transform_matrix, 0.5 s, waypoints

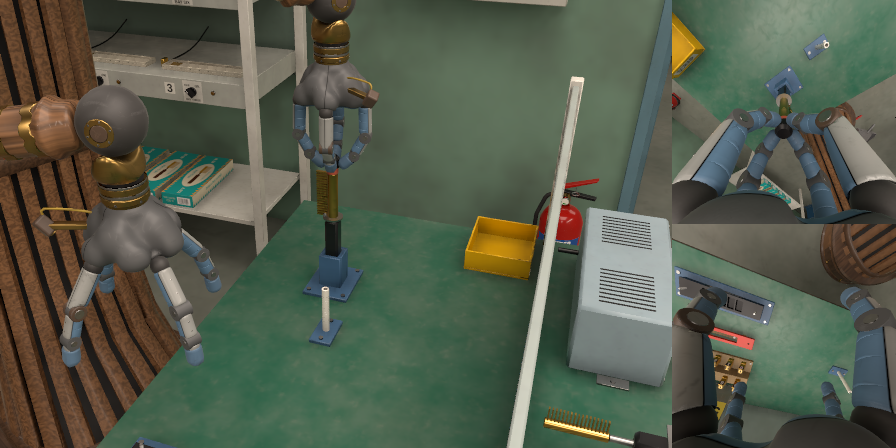R 659 -159 973, 0 0 -100, 0 100 0, 195, tips 0 -110 179, 109 0 179, 0 109 179, -109 0 179. L 573 285 1032, 0 0 -100, 57 -82 0, 19, tips 0 18 178, 19 0 178, 0 -20 178, -20 0 178. Camera 1369 -505 1550, -61 61 -50, 71 70 -1
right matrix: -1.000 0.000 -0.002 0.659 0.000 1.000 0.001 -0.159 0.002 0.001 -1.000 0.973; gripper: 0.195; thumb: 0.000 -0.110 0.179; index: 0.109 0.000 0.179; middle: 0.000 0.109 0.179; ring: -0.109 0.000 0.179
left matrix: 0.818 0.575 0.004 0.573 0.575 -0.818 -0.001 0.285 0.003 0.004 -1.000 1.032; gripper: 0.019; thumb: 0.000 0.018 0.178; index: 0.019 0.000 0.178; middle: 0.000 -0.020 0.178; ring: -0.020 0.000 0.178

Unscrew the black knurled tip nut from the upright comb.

right matrix: -1.000 0.000 -0.001 0.659 0.000 1.000 0.000 -0.159 0.001 0.000 -1.000 0.973
left matrix: 0.804 0.594 0.002 0.573 0.594 -0.804 -0.001 0.286 0.002 0.002 -1.000 1.033; gripper: 0.005; thumb: 0.000 0.006 0.172; index: 0.000 -0.003 0.168; middle: -0.002 -0.003 0.169; ring: -0.003 0.003 0.168
